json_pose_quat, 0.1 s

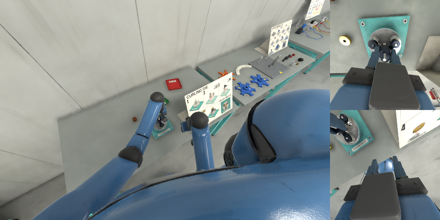R 340 -270 159, 29 -6 -95, -20 -98 0, 44. L 500 -152 91, 0 0 -100, -9 -100 0, 32. Base. Camera 96 -27 820, 52 -22 -82, -39 -92 0
{"right": {"position": [0.340, -0.270, 0.159], "rotation": [0.016, 0.984, -0.097, 0.149], "gripper": 0.044}, "left": {"position": [0.500, -0.152, 0.091], "rotation": [0.000, 0.999, -0.044, 0.001], "gripper": 0.032}, "base": [0.000, 0.000, 0.000]}

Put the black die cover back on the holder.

{"left": {"position": [0.500, -0.152, 0.090], "rotation": [0.000, 0.999, -0.045, 0.001], "gripper": 0.051}}
